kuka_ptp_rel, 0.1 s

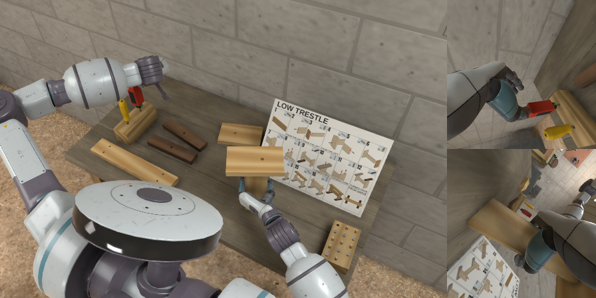R joints 51 41 -50 128 18 -18 -65, 635 44 126, 95 30 -1, -30 95 -2, 24, tips 21 28 150, 29 80 151, 6 66 152. L joints 148 72 -118 109 42 -79 29, 737 576 277, -2 69 -72, -100 -2 0, 50, tips 22 -25 153, 30 -96 155, 6 -95 154. Torso joints 409. Base. Camera -73 -300 1222, 53 36 -77, 51 -86 -4

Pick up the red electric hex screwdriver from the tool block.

R: GRIP(9.7)
L: PTP_REL {A1 -1.01, A2 0.85, A3 -0.21, A4 -1.16, A5 -0.92, A6 2.28, A7 -0.87}
L: GRIP(57.0)
